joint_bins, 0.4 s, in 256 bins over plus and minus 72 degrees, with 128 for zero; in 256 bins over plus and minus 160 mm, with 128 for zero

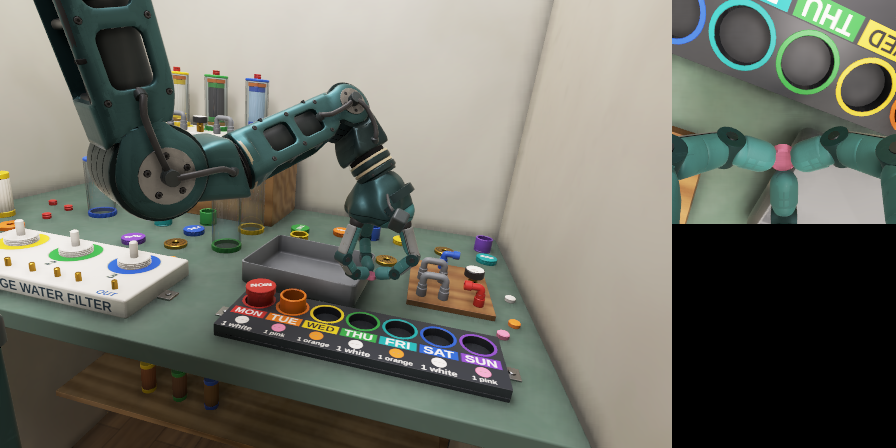R joints 33 6 104 -36 -91 -121, 350 -249 60, 0 0 -100, 14 99 0, 12, tips 0 -15 136, 12 7 136, -12 7 136. Torso joints 783. Base. Camera -192 -297 317, 93 18 -31, 22 -97 9

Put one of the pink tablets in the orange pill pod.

113 104 154 128 126 126 0 128 128 128 128 128 128 128 128 128 128 128 128 128
